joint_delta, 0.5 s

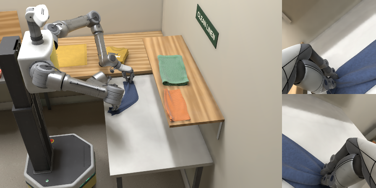R joints 70 24 -104 122 49 -110 169, 466 -51 793, 2 -2 -100, 64 -76 3, 0, tips 17 39 135, 25 53 135, 7 56 137, -11 51 132. L joints 67 61 -113 115 0 -54 117, 596 230 794, 13 0 -99, -99 5 -13, 0, tips 17 -44 135, 28 -56 136, 6 -56 135, -11 -52 131. Torso joints 729. Base. Camera 411 -1580 2194, 11 76 -64, 99 -15 0

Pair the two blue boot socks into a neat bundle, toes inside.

R494499496500495500503500t503524491i497489496m499492496r500500500 L495498500502503497501500t503474489i494515494m500507497r500500500 B500500500
